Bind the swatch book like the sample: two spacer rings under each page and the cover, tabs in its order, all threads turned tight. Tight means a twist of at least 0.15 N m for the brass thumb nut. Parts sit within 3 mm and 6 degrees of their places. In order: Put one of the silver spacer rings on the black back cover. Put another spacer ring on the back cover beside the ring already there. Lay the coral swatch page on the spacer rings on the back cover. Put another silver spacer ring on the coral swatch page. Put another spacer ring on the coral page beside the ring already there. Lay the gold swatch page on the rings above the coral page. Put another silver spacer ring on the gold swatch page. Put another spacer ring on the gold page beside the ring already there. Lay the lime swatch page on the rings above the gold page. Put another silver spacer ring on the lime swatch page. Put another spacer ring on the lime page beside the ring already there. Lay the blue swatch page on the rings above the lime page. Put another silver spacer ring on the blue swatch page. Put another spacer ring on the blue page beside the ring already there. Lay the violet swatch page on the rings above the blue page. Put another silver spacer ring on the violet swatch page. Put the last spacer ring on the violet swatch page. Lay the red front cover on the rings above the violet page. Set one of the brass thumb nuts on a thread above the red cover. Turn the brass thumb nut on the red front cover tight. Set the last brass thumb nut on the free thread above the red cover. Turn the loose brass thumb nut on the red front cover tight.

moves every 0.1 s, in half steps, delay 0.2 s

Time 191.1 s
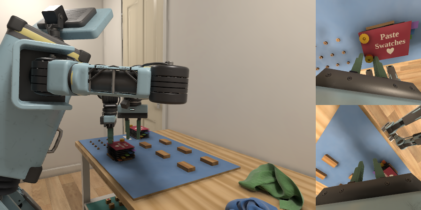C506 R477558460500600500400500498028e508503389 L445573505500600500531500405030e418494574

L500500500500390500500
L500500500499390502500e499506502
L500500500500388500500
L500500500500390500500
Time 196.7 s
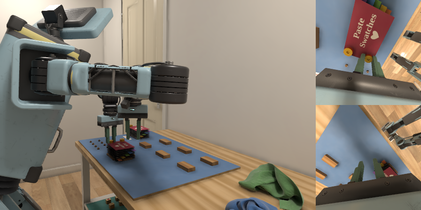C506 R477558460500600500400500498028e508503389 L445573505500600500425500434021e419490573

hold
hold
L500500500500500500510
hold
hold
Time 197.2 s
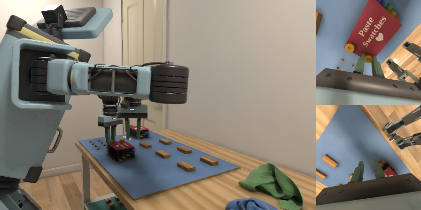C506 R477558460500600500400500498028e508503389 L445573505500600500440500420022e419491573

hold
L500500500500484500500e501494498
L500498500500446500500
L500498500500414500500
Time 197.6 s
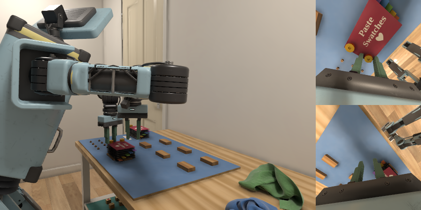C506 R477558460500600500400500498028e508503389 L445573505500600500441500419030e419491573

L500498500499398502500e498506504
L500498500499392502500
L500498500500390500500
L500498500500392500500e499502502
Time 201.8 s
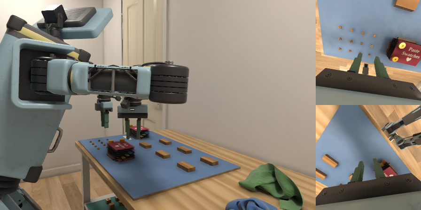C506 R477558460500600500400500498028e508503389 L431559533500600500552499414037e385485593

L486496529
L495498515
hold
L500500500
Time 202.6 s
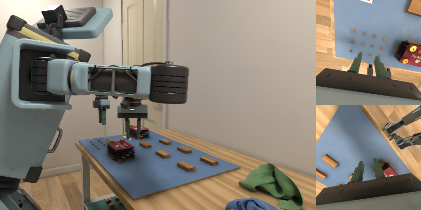C506 R477558460500600500400500498028e508503389 L427558541500600500551500414037e375485595

hold
hold
hold
hold
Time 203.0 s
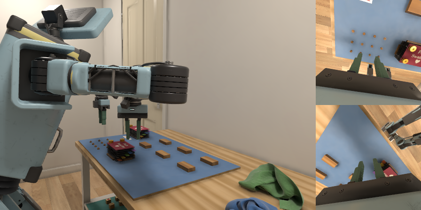C506 R477558460500600500400500498028e508503389 L427558541500600500551500414037e375485595

done
